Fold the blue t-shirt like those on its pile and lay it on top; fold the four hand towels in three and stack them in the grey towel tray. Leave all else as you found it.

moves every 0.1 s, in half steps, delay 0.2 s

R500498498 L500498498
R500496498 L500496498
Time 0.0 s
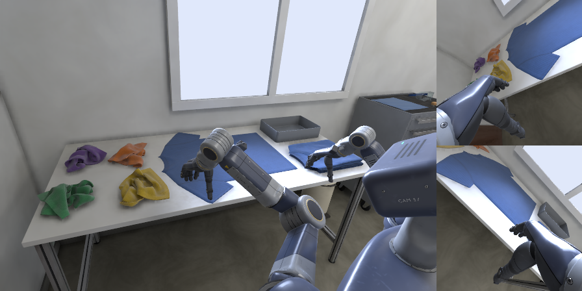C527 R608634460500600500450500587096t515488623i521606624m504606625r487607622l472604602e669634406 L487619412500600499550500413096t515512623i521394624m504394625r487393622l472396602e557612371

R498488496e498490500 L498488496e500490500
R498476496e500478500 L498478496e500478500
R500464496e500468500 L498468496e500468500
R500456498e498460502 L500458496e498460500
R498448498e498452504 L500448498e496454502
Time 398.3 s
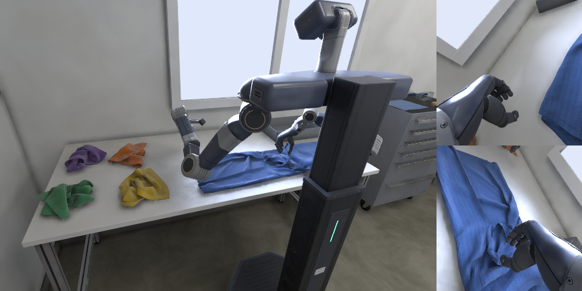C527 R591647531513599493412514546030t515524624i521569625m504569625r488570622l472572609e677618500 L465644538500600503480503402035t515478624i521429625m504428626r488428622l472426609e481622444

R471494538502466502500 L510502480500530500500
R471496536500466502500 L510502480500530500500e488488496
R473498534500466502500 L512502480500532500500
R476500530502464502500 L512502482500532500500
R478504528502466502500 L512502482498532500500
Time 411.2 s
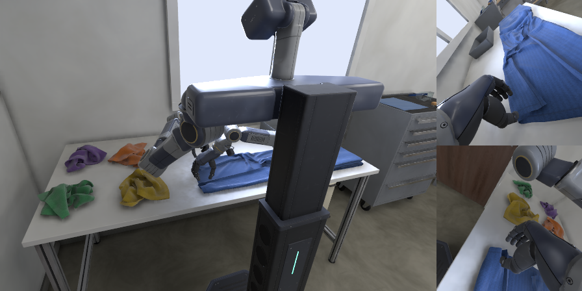C527 R487652471498600500402498483036t515521624i521572625m504572625r488573622l472575609e587619496 L480655526502600501413502451038t515480624i521427625m504426626r488426622l472425609e443616442

R500516500 L510526498
R500518498 L508528498
R500520498 L506526500
R502520498 L504524498
R502518498 L498516496
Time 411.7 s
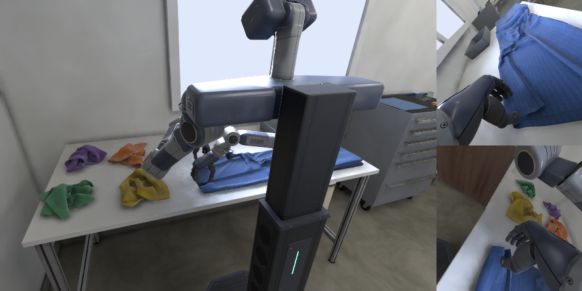C527 R487657471498600500402498481036t515521624i521572625m504572625r488573622l472575609e587620495 L482662527502600501412502453039t515480624i521427625m504426626r488426622l472425609e445618441

R500518500 L490506494
R500518500 L480500490
R502516498 L474500486
R502512498 L476498488
R502510498 L480498490e488494494
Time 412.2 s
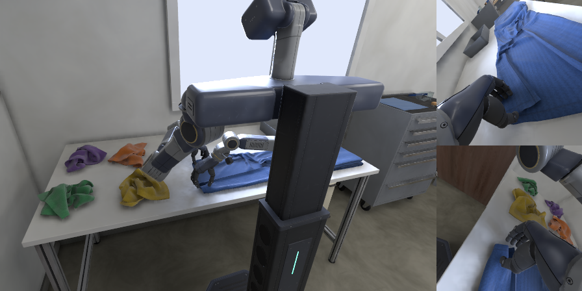C527 R487662471498600500402498481036t515521624i521572625m504572625r488573622l472575609e588622493 L478665525502600501412502453039t515480624i521427625m504426626r488426622l472425609e445619439

R502508498 L486498492
L488498494
R502502500
hold
L502498498
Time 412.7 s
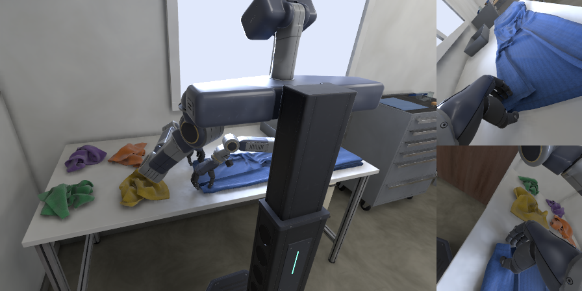C527 R487664471498600500402498481036t515521624i521572625m504572625r488573622l472575609e589623492 L474665523502600501412503453039t515480624i521427625m504426626r488426622l472425609e443619437

hold
L502500498
R502502498 L504502500
R502504498 L508502500
R502506498 L506502500
R502506498 L504504500
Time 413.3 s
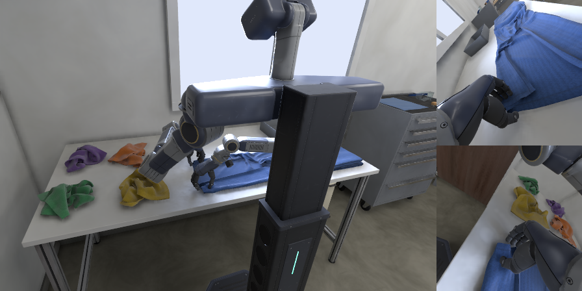C527 R487665471498600500402498481036t515521624i521572625m504572625r488573622l472575609e589623492 L475665523502600501412502453039t515480624i521427625m504426626r488426622l472425609e443619437

L502502498
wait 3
R502500500 L502500498
R502502500 L502504500
R502504498 L502506500
L502506498
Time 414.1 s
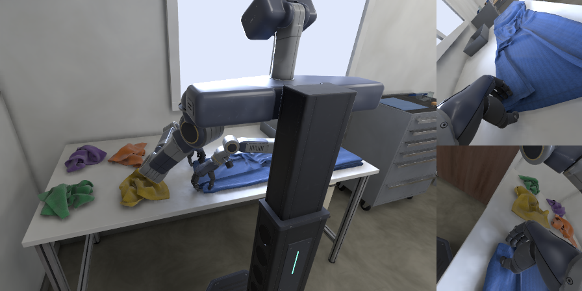C527 R487666471498600500402498481036t515522624i521572625m504572625r488573622l472575609e589623492 L475666523502600501412502453039t515480624i521427625m504426626r488426622l472425609e444619437

R502502500 L502508498
R502504500
Rt500499500
L500506498
R500506500
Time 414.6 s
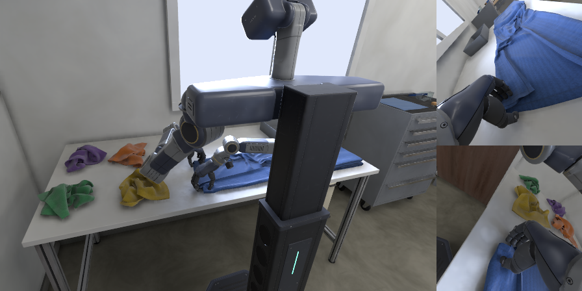C527 R487666471498600500402498481035t515522624i521572625m504572625r488573622l472575609e589623491 L475667524502600502412503453038t515480624i521427625m504427625r488426622l472425609e444619437

Rt500499501 L500504498498500502500
R502504500 Li500499501
L500506498
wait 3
Rt500505500i500495500m500495500r500495500l500495500 L502506498t500495500i500506500m500505500r500506500l500506500
R504506500 L504506500
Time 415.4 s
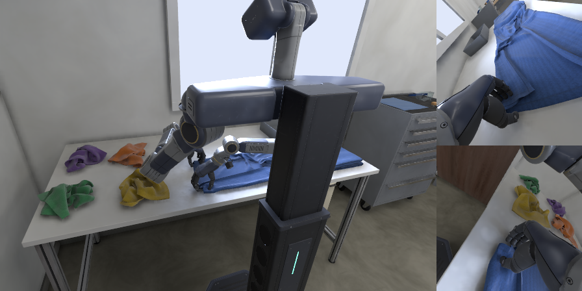C527 R487666471498600500402498481035t515522625i521572625m504572625r488573622l472575609e589623492 L475667524502600501412503453038t515480624i521427626m504427625r488426622l472425609e444619438

R506506500t500506500i500495500m500495500r500495500l500495500 L504506500t500495500i500507500m500505500r500506500l501506500
R506506500t500506500i500494500m500495500r500495500l500495500 L502506500t500495500i500507500m500505500r500506500l501505500
R506506500t500505500m500495500r500495500l500495500 L502506500t500496500i500507500m500505500r500506500l500505500
R506506500t500506500i500494500m500495500r500495500l500495500 L504508500t500495500i500507499m500505500r500506499l500505500
Rt500506500i500494500m500495500r500495500l500495500 Lt500495500i500507499m500504500r500506499l500505500
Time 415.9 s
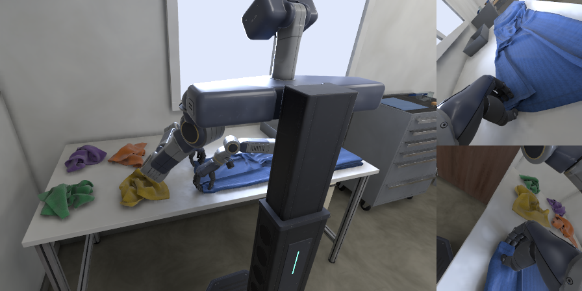C527 R489666472498600500402498481021t515528625i521564626m504564625r488565622l472566609e590624491 L477667524502600501412503453022t515472625i521436626m504435625r488436622l473434609e444619438

R504504500t500506500i500494500m500495500r500494500l500495500 L502508500t500495500i500506500m500504501r500506500l500505500
R506506500t500507500i500494500m500494500r500494500l500495500 L504508500t500495500i500505500m500504501l500505500
R506506500t500507500i500494500m500494500r500494500l500495500 L504508500t500495500i500506500m500505500r500505500l500505500
Rt500507499i500493499m500494499r500494500l500495500 L504506500t499494500i500506500m500505500r500506500l500505500
R504506500t500508499i500493499m500494499r500494499l500495500 Lt499493500i500506500m500505500r500505500l500505500
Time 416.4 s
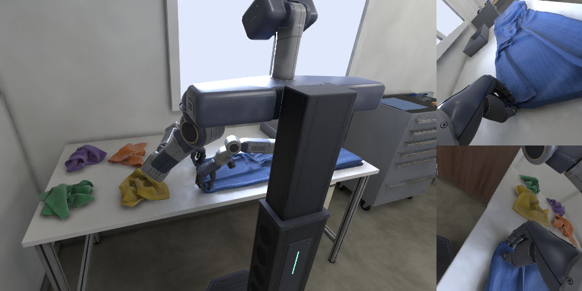C527 R490666472498600500402498481006t515535625i521555626m504556626r488556622l472558609e592624491 L478667525502600501412503453008t516466625i521444626m504442625r488444622l472442609e445619439

R506506500t500503499i500493498m500494499r500494499l501495500 L502506500t500492499i500507498m500505500r500506500l500505500
R506506500m500494499r500494499l501495500 L504506500t500496499i500507498m500506500r500505500l500505500
R506508500t500505499i500497499l500495500 L504506500i500503499m500506499l501504500
Rt501522493i499490496m501495497l500497500 Lm500506499
R504506500t504537483i498481491m501491494 Lt501476492i498509496m500505497
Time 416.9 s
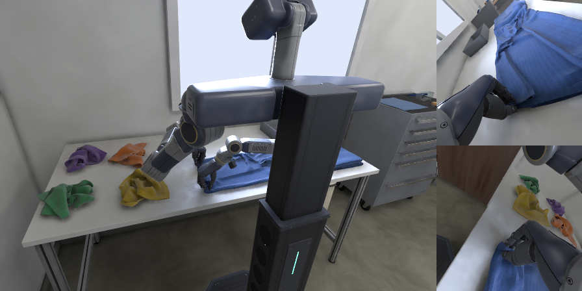C527 R490666472498600500402498481001t515535625i522551626m504552626r488548622l472550609e593624491 L479667526502600501412502453003t515467626i522450626m504449626r487452622l472450609e445619440

Rt506547472i496474487m501487492r500499500 Lt504460482i498517492m501508495
Lt507449471i497524487m501511493
Ri497473486 L500506498
Rt507542474
Rm502486492
